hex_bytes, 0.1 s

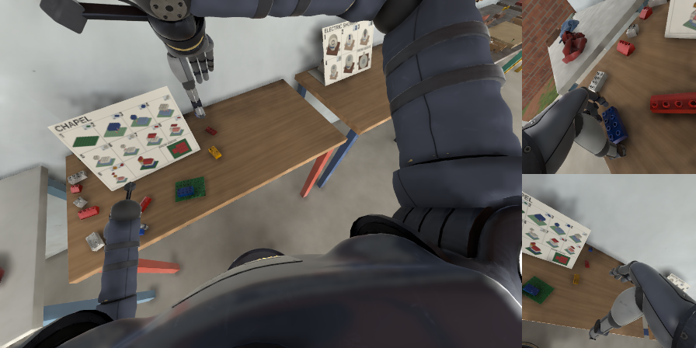R -137 237 332, 0 100 0, -29 0 96, 96, tips 15 -12 123, 21 106 124, 4 106 125, -13 107 122, -28 104 102. L -489 680 143, 0 100 0, 97 0 23, 55, tips 15 1 125, 15 -94 125, 6 -44 75, -10 -40 66, -22 -39 60. Base. Head -17 60. Camera 706, 0 87 50, 100 0 0

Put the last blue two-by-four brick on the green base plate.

8008008008008008000008008008008008008008008008008008008008008008007F780080F8008008006F9800800800800800800800800800800800800800800800800800800800800
